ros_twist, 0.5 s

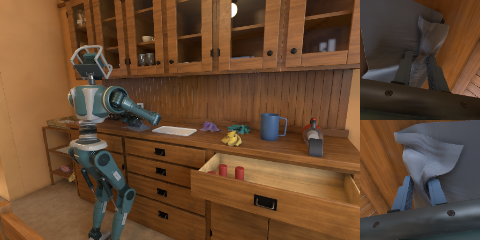R 448 -18 211, 65 1 -76, -76 -2 -65, 25. L 449 96 212, 65 1 -76, 76 1 65, 25. Base. Camera -770 -1289 599, 80 56 -20, 57 -82 -3

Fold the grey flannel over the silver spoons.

right_twist: {linear: {x: 0.002, y: 0.000, z: 0.008}, angular: {x: 0.01, y: 0.06, z: 0.00}}
right_gripper: {position: 0.042}
left_twist: {linear: {x: 0.003, y: 0.001, z: 0.004}, angular: {x: -0.02, y: 0.06, z: 0.02}}
left_gripper: {position: 0.042}
cmd_vel: {linear: {x: 0.000, y: 0.000}, angular: {z: 0.000}}
